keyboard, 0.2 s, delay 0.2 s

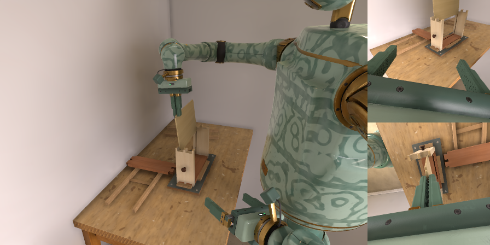R -29 330 801, 7 99 -14, -93 11 34, 3. L 106 434 465, -46 18 87, 88 26 40, 110. Base. Camera 1477, -1 42 91, 100 2 0

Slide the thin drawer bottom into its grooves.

R> d3 s1 j1 x3
